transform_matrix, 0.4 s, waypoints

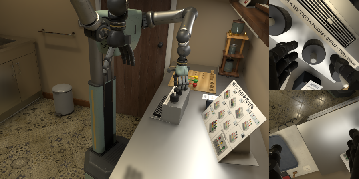R 449 -500 1320, 0 0 -100, 0 100 0, 126, tips 0 -75 145, 23 74 147, 0 74 147, -23 74 147. L 502 38 1046, -1 0 -100, -78 63 0, 63, tips 0 41 145, 23 -39 146, 0 -40 147, -23 -40 147. Base. Camera 974 -1141 1626, -51 74 -44, 82 58 3
right matrix: -1.000 0.001 -0.002 0.449 0.001 1.000 0.002 -0.500 0.002 0.002 -1.000 1.320; gripper: 0.126; thumb: 0.000 -0.075 0.145; index: 0.023 0.074 0.147; middle: 0.000 0.074 0.147; ring: -0.023 0.074 0.147
left matrix: -0.629 -0.777 -0.007 0.502 -0.777 0.629 -0.001 0.038 0.005 0.005 -1.000 1.046; gripper: 0.063; thumb: 0.000 0.041 0.145; index: 0.023 -0.039 0.146; middle: 0.000 -0.040 0.147; ring: -0.023 -0.040 0.147
base: 0.000 0.000 0.000

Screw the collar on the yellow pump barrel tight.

right matrix: -1.000 0.001 -0.001 0.449 0.001 1.000 0.001 -0.500 0.001 0.001 -1.000 1.320
left matrix: -0.630 -0.777 -0.006 0.502 -0.777 0.630 -0.001 0.038 0.005 0.004 -1.000 1.024; gripper: 0.064; thumb: 0.000 0.042 0.145; middle: 0.000 -0.039 0.146; ring: -0.023 -0.039 0.146
base: 0.000 0.000 0.001
